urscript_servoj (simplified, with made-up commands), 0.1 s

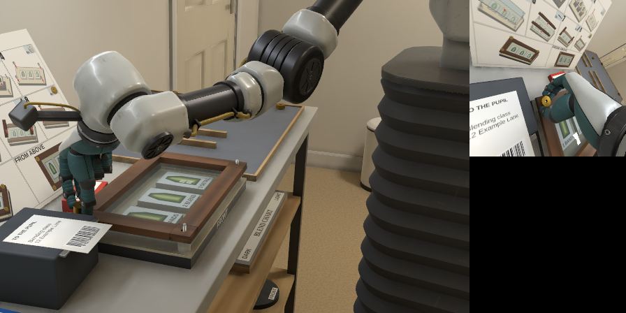R joints 46 16 45 -24 -103 107, 506 -483 68, 0 0 -100, -53 -85 0, 22, tips 14 29 124, 24 66 125, 5 64 124, -10 43 56, -22 42 51. Torso joints 389. Base. Camera 1090 43 434, -84 -41 -35, -44 90 3
servoj([0.7993, 0.2732, 0.7804, -0.4223, -1.7952, 1.8601])
rq_move(197)
set_thumb([0.014, 0.029, 0.124])
set_index([0.024, 0.066, 0.125])
set_middle([0.005, 0.064, 0.124])
set_ring([-0.010, 0.043, 0.056])
set_little([-0.022, 0.042, 0.051])
set_torso([0.389])
set_base([0.000, 0.000, 0.0000])

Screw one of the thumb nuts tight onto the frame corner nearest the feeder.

servoj([0.6149, 0.2996, 1.0912, -0.4015, -1.6906, 1.5021])
rq_move(170)
set_thumb([0.014, 0.023, 0.124])
set_index([0.024, 0.071, 0.125])
set_middle([0.006, 0.071, 0.125])
set_ring([-0.010, 0.042, 0.059])
set_little([-0.022, 0.041, 0.054])
set_base([0.000, 0.000, 0.0001])
